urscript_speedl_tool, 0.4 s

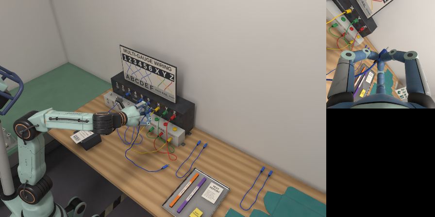R -91 788 899, 62 40 67, 77 -47 -43, 8, tips 0 -14 132, 8 4 130, -12 7 133. Base. Camera 1186, -2 65 76, 100 3 0

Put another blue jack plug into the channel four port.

speedl(in_tool([0.181, 0.110, -0.108, -0.19, 0.48, -0.03]), a=5)
rq_move(255)
set_thumb([0.000, 0.000, 0.000])
set_index([0.003, 0.001, 0.002])
set_middle([0.000, 0.000, 0.000])
set_base([0.000, 0.000, 0.000])
